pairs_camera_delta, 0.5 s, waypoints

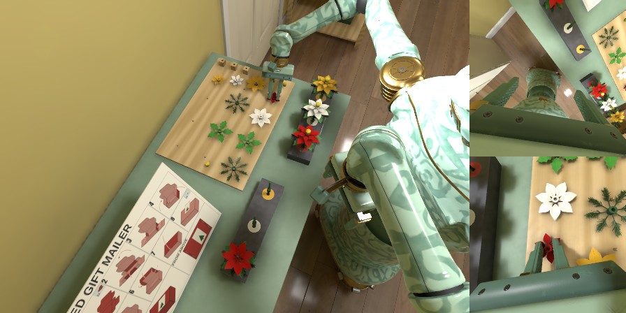R 152 -235 1150, -7 83 55, -98 -17 12, 20. L 227 91 645, 4 45 89, -24 -86 45, 110. Base. Camera 1696, -4 -45 -89

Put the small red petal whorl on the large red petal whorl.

R: position x=+0 y=+1 z=+1 rotation rx=+0.4 ry=-0.1 rz=+0.0 grip=-8 | L: position x=+0 y=+0 z=+0 | base forward=+0 left=+0 turn_left=+0.0
